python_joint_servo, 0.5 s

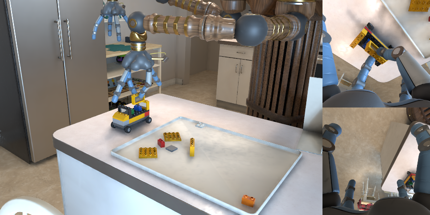R joints 50 106 -84 82 105 -98 -56, 751 -351 1233, 0 0 -100, 0 100 0, 195, tips 0 -110 179, 109 0 179, 0 109 179, -109 0 179. L joints 35 92 -89 85 93 -89 -10, 778 165 1062, 1 -3 -100, -50 86 -3, 11, tips 0 14 180, 138 0 165, 0 -17 180, -132 0 168. Torso joints 341. Base. Camera 1128 1309 1439, -35 -87 -35, -93 37 1
right.servo_j([0.881, 1.858, -1.461, 1.439, 1.841, -1.711, -0.977])
right.gripper.move(0.195)
right.move_thumb(0.000, -0.110, 0.179)
right.move_index(0.109, 0.000, 0.179)
right.move_middle(0.000, 0.109, 0.179)
right.move_ring(-0.109, 0.000, 0.179)
left.servo_j([0.608, 1.612, -1.553, 1.476, 1.619, -1.560, -0.176])
left.gripper.move(0.011)
left.move_thumb(0.000, 0.014, 0.180)
left.move_index(0.138, 0.000, 0.165)
left.move_middle(0.000, -0.017, 0.180)
left.move_ring(-0.132, 0.000, 0.168)
torso.move(0.341)
base.move(0.000, 0.000, 0.000)

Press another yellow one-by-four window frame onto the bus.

right.servo_j([0.880, 1.858, -1.461, 1.438, 1.841, -1.711, -0.978])
left.servo_j([0.615, 1.580, -1.566, 1.490, 1.585, -1.533, -0.162])
left.gripper.move(0.000)
left.move_thumb(0.000, 0.010, 0.177)
left.move_index(0.138, 0.000, 0.164)
left.move_middle(-0.001, -0.009, 0.176)
left.move_ring(-0.132, 0.000, 0.167)
